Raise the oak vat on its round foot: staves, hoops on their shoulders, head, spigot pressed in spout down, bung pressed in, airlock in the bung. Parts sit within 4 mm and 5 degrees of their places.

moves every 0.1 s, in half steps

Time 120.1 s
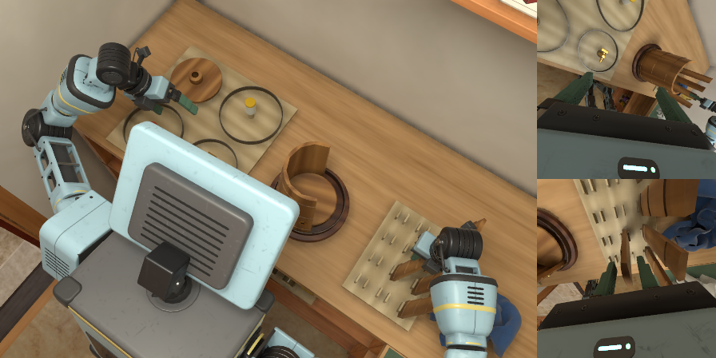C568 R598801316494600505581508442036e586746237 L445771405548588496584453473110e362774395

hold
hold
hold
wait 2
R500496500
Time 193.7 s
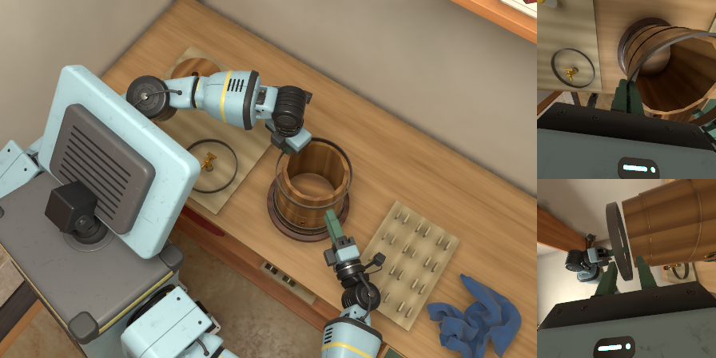C568 R539787344470499595500600501034e523768224 L514789387500600500570499429003e437738395

R495500512 L500510500e500496503
R495500515 L500510500
R495498512
R495498510
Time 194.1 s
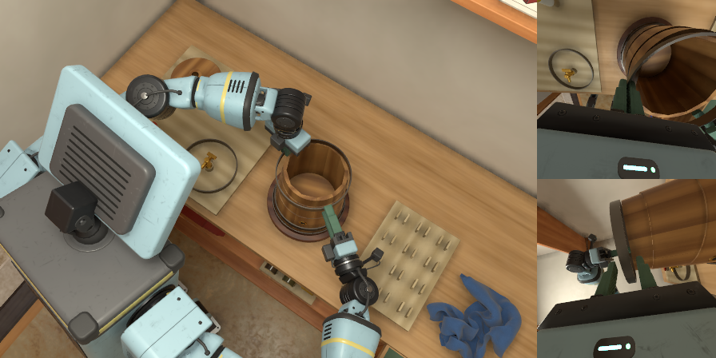C568 R538787347470499595500600501034e524769225 L514791387501600499570499429003e436738396

hold
R500500503
hold
hold
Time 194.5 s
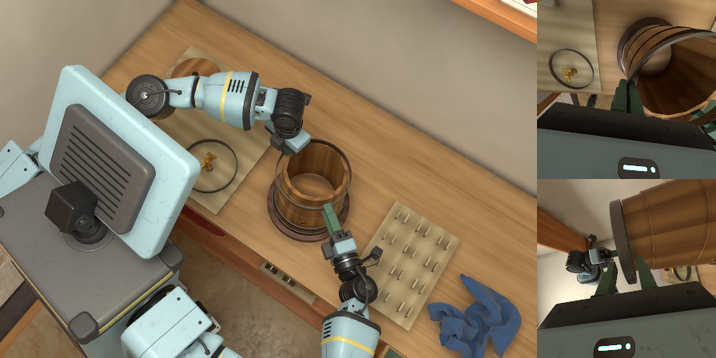C568 R537787348470499595500600501034e525769226 L513791387501600499570499429003e436738396

R500500500500500500466
hold
hold
hold
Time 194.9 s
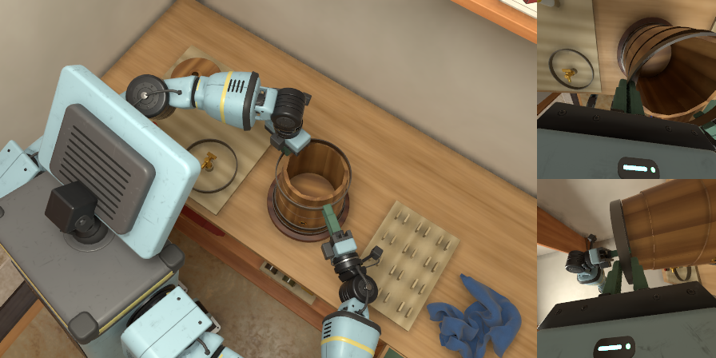C568 R537787348470499595500600501018e525769226 L513791387501600499570499429003e436738396

hold
hold
L502500499500500500531
hold
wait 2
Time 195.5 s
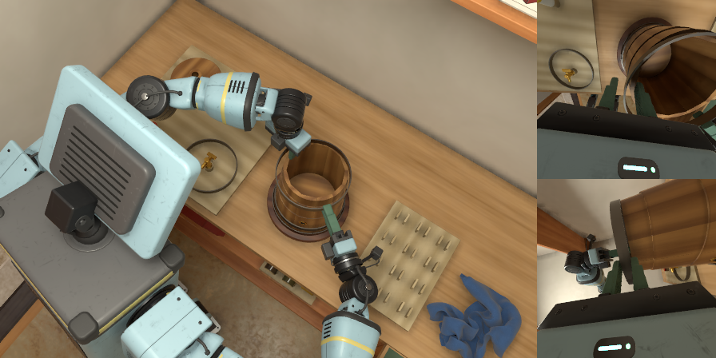C568 R537787348470500595500600500018e525769226 L514791387500600500570499429034e437738395

hold
hold
L498488501499500498500
L498468501496500495500
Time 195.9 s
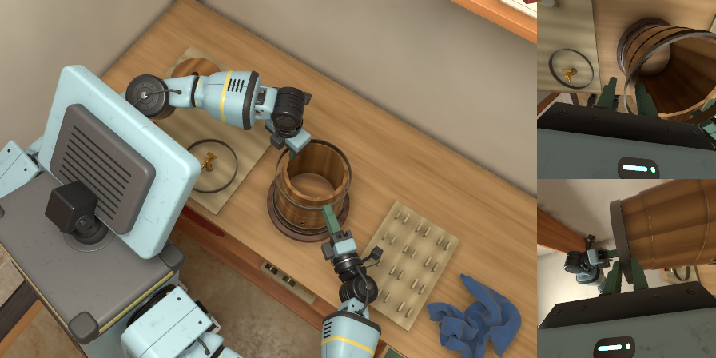C568 R538787348470500595500600500018e525769226 L514789387501600499570498429034e436738396

L497462503490500488500
L493478504478500477500
L491494505466498463500
L491504505458498454500e413526617
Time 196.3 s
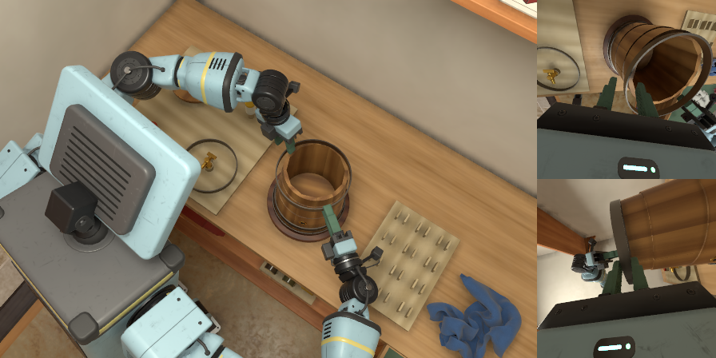C568 R538787348470500595500600500018e525769226 L513785387522596481568471432034e427736409

L493506504451498450500e408548611
L493506501448500449500
L493500501450500448500
L493502504450498448500
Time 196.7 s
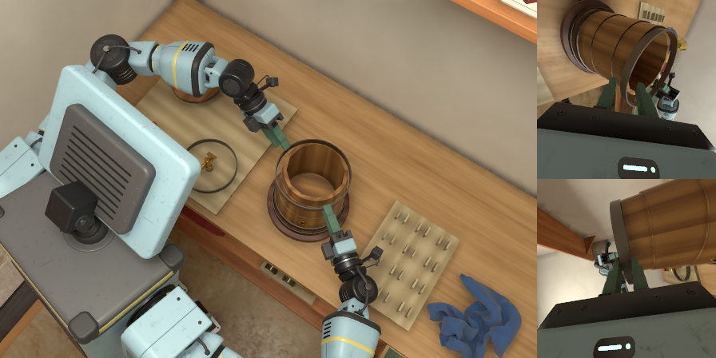C568 R537787348470500595500600500018e525769226 L511786388554568451549427452034e408750430

R500500500 L491500505450500448500
L490500506448500449500e437636525
L489506509450500451500e447648503
L489512509453500451500e459658480
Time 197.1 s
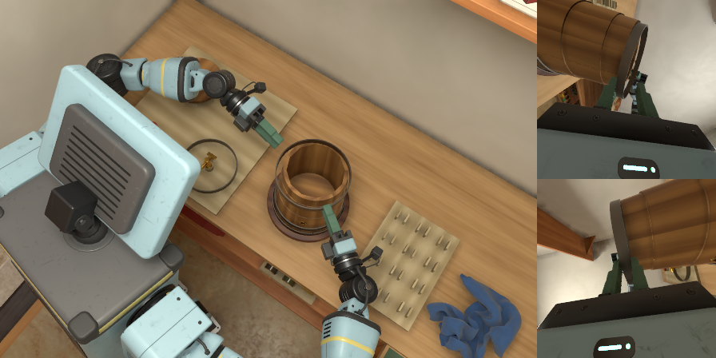C568 R537787348470500595500600501018e525769226 L509787389571523434517403484034e395778436

L494518505460498460500
L505516496476498476500
L511512488490500488500
hold
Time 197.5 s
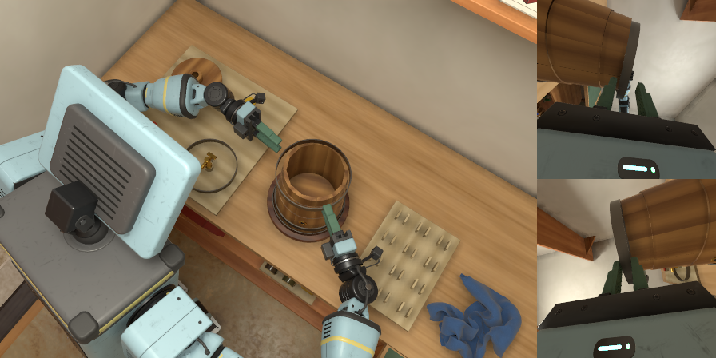C568 R537787348470500595500600501018e525769226 L509790388574501432501400499034e392798430

L503504497
hold
hold
L508504493499500498500
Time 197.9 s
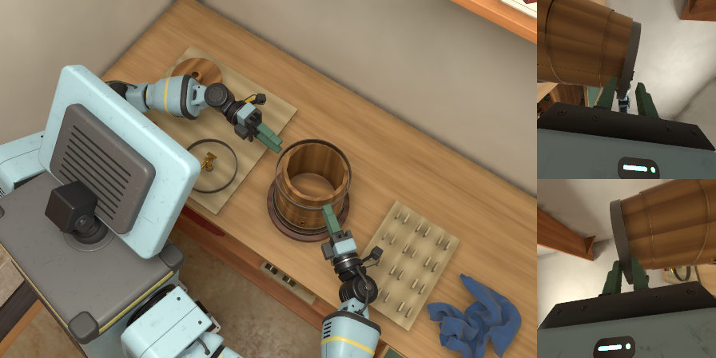C568 R537787348470500595500600501018e525769226 L510790388574501432501400499034e393799430

L514506488
L515504487
L514500488
L511500491498500501500
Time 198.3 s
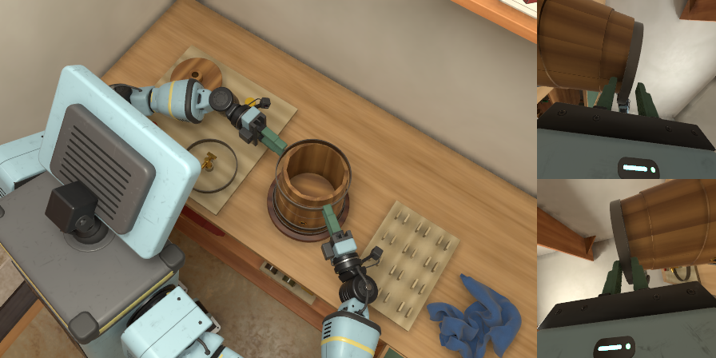C568 R537787348470499595500600501018e525769226 L513791385574500432500400500034e396800428

L506500492
L503498495500500500500
hold
L500500500
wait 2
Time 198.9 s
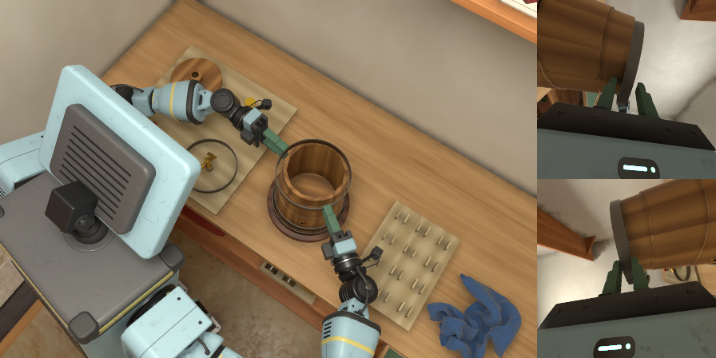C568 R537787348470499595500600501018e525769226 L513790384574500432500400500034e397800427

hold
L500500500500500500466
hold
hold
hold
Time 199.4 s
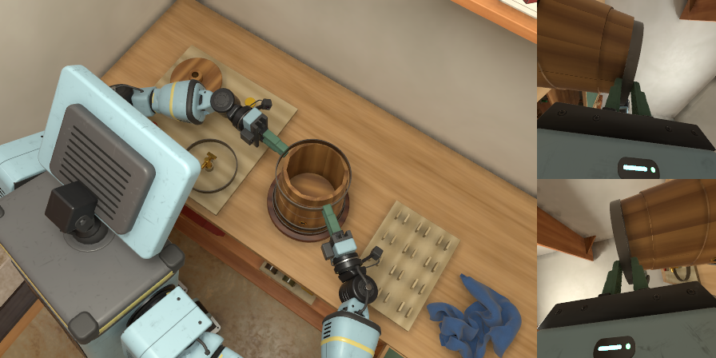C568 R537787348470499595501600501018e525769226 L513790384574500432500400500018e397800427

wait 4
R501494502 L500496503
R502492506501500502500 L502492506501500502500
R505492512 L505492512501500502500
R507498515 L507498515
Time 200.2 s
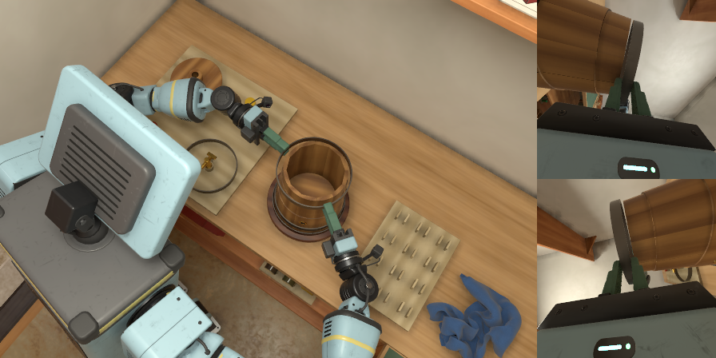C568 R538786349470499595500600501018e525769227 L514789386574501432501400500018e397799428

R507504515 L507504515
R505512512 L505512512
R502536506501500502500 L504536507
R501560502 L501562502498500501500e498528486
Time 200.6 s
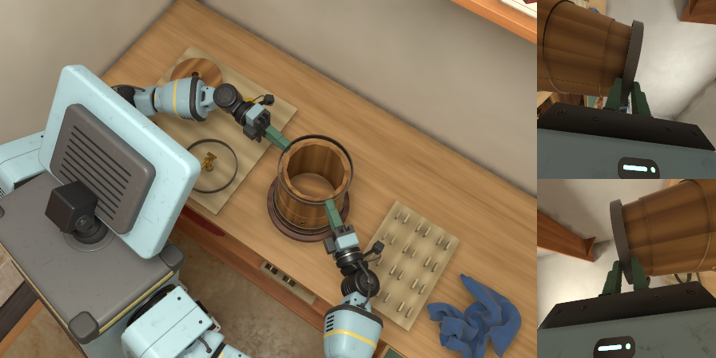C568 R539789351470499595500600501018e527771230 L515793388573501432501400500018e398801426

R500576500500500503500 L501578502497498503500
R500578500498500504500 L500578500498498504500
R500570500 L500572500
R500560500 L501560502
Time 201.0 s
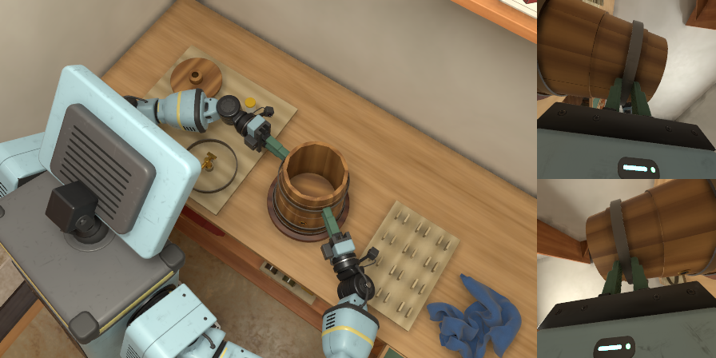C568 R539806351470499595497600500018e528776233 L515809388574501432503400501018e398808422

R500546500 L501548502
R500534500498500501500 L501534502500500503500
R500518500498500501500 L500520500
hold
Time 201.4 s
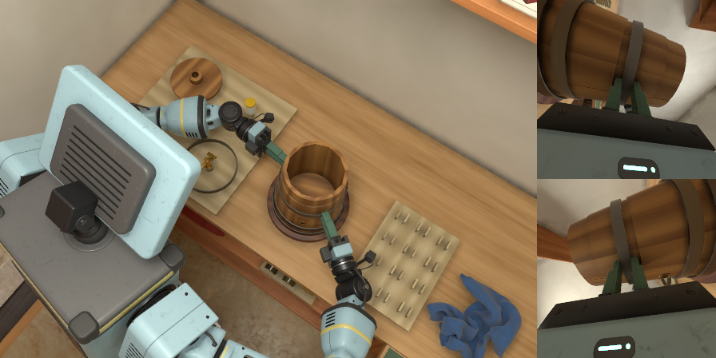C568 R539813352470499595497600500018e528780235 L515817388573502432504400502018e398812419

hold
R500500500
R500500500500500500514 L500500500500500500514
R500500500500500500505 L500500500500500500505
